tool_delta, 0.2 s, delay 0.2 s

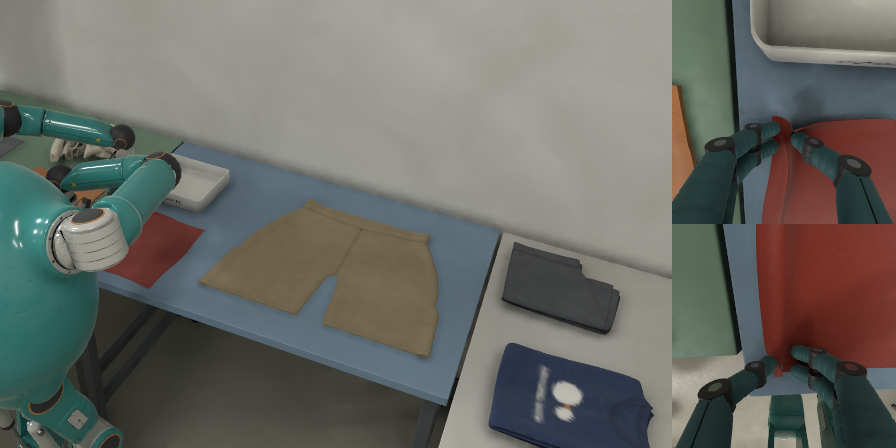R -591 1276 1497, 2 100 0, 94 -2 -34, 15, tips 0 -16 146, 12 16 147, -12 15 146. L -503 1276 1718, -2 100 1, 94 2 -35, 12, tips 0 17 145, 12 -12 146, -12 -13 146. Base. Camera 2093, 5 60 80, 100 -9 0

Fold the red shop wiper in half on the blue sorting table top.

R501501502500500500485t500508500i500490500m500493500 L499500504500500500488t500494500i500507500m500506500 B500500500
